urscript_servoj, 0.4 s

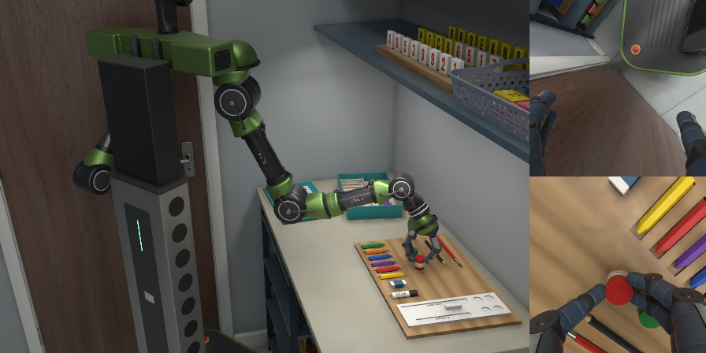R joints 63 18 91 -14 -72 -159, 313 -727 905, 0 0 -100, -11 99 0, 21, tips 0 -20 145, 12 18 146, -12 19 146. L joints 1 -48 125 0 -104 -1, 128 221 768, 21 0 -98, -98 0 -21, 126, tips 0 75 145, 12 -74 147, -12 -74 147. Torso joints 652. Base. Camera -1103 -1330 1857, 69 60 -41, 64 -77 -4
servoj([1.0933, 0.3181, 1.5938, -0.2430, -1.2521, -2.7785]) # right
rq_move(212) # right
set_thumb([0.000, -0.020, 0.145]) # right
set_index([0.012, 0.018, 0.146]) # right
set_middle([-0.012, 0.019, 0.146]) # right
servoj([0.0138, -0.8435, 2.1817, -0.0065, -1.8237, -0.0149]) # left
rq_move(0) # left
set_thumb([0.000, 0.075, 0.145]) # left
set_index([0.012, -0.074, 0.147]) # left
set_middle([-0.012, -0.074, 0.147]) # left
set_torso([0.652])
set_base([0.000, 0.000, 0.0000])

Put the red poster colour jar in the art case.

servoj([0.9810, 0.3261, 1.7560, -0.2320, -1.4182, -2.8210]) # right
rq_move(242) # right
set_thumb([0.000, -0.010, 0.142]) # right
set_index([0.012, 0.009, 0.144]) # right
set_middle([-0.012, 0.011, 0.144]) # right
servoj([0.0175, -0.8430, 2.1813, -0.0080, -1.8239, -0.0187]) # left
set_base([0.000, 0.000, 0.0002])
